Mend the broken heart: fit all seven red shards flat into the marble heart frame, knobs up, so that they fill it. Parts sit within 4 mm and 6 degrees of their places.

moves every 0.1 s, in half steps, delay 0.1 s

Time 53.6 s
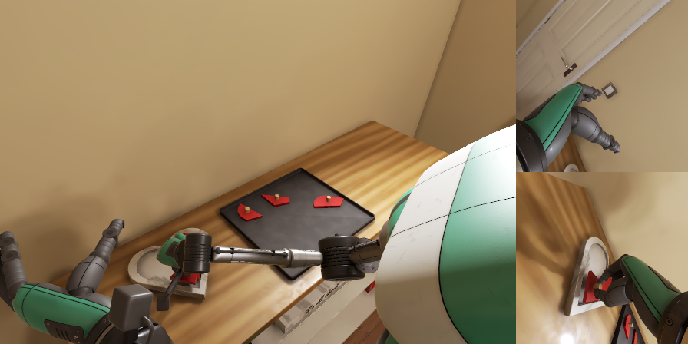C536 R461671381519593533414500551002t516536624i516560625m507544564r490542557l478541552e551651374 L443577320471497596595504529096t515512623i521394624m504394625r487393622l472396602e486641223

hold
hold
R500502500500494500500
R502506500500490500500
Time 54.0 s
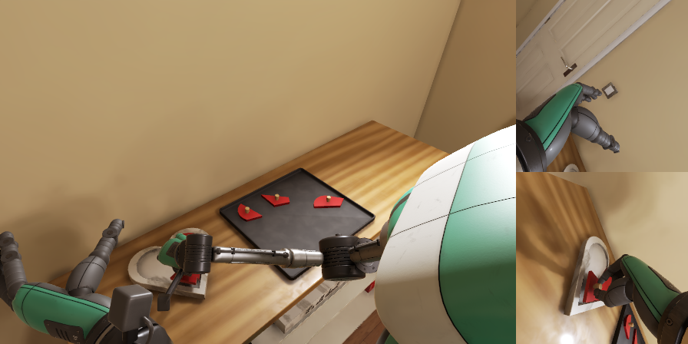C536 R461672381519593533414500551002t516536624i516560625m507544564r490542557l478541552e551651374 L443577320471497596595504529096t515512623i521394624m504394625r487393622l472396602e486641223

R502510500
R502512502500496502500
R500514500
R502512500
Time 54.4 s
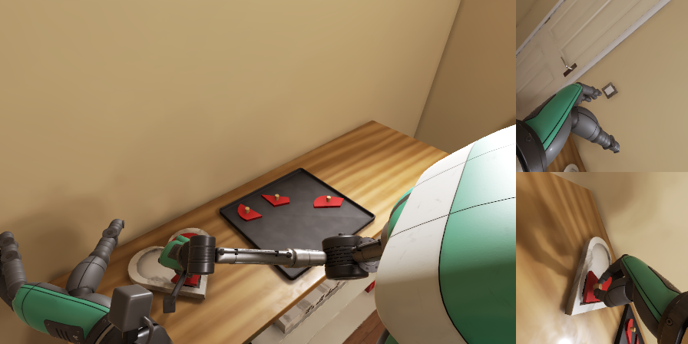C536 R461674381516593534411499546002t516536624i516560625m507544564r490542557l478541552e554651375 L443577320471497596595504529096t515512623i521394624m504394625r487393622l472396602e486641223

R505510497
R507508497
hold
R502502500
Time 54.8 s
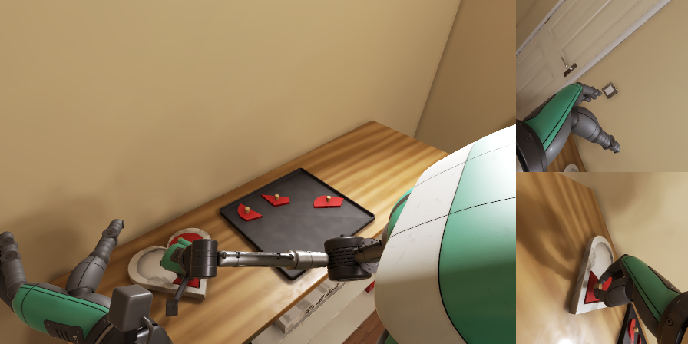C536 R462676381517593534411499546002t516536624i516560625m507544564r490542557l478541552e555652375 L443577320471497596595504529096t515512623i521394624m504394625r487393622l472396602e486641223

hold
hold
R500500500t500503499i500497499
Rt500501500i500500501
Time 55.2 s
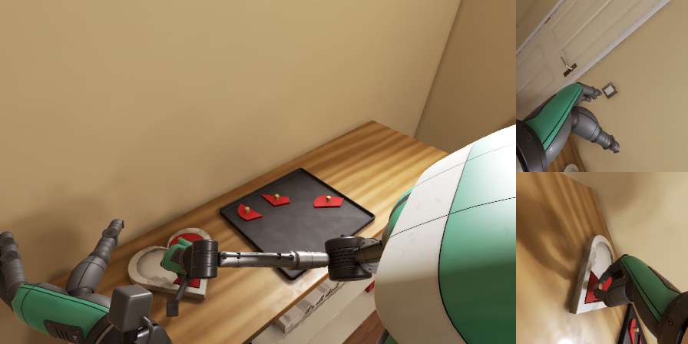C536 R462676381516593534411499546002t516536624i516560625m507544564r490542557l478541552e555652375 L443577320471497596595504529096t515512623i521394624m504394625r487393622l472396602e486641223

Rt500499500i500501500
Rt500498500i500502500
R500496500t500497500i500502499
R500494500t500497500i500503500
Rt500493500i500505500m500500502r500498502l500499502
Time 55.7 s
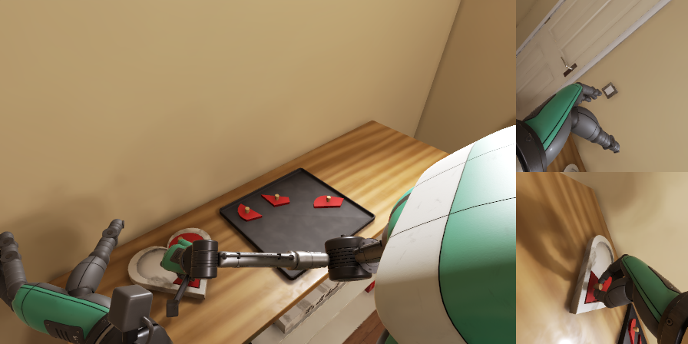C536 R462676381517593534411499546006t515533625i516563625m507544564r490542557l478541552e555652375 L443577320471497596595504529096t515512623i521394624m504394625r487393622l472396602e486641223

Rm500497504r500499504l501498503
Ri499502500m499499507l501499505
Ri499501500m499500506r500500502
Rr500500502l500500503
